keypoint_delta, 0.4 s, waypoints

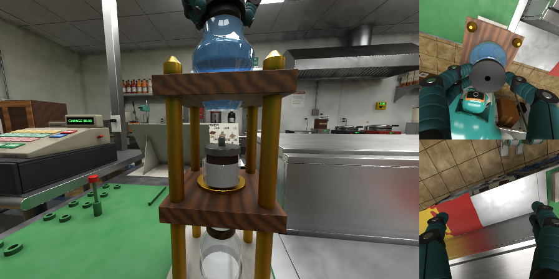R 402 -81 26, 0 100 0, -92 0 40, 126, tips 0 -75 146, 12 74 147, -12 74 147. L 20 -146 208, 2 99 -12, 99 0 14, 47, tips 0 32 145, 12 -31 146, -12 -33 146. Base. Head 24 7. Camera 278, 0 13 99, 100 0 0

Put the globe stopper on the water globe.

R500500500 L501507499484502502513501506t500473491i500521495m500524494 B500500500
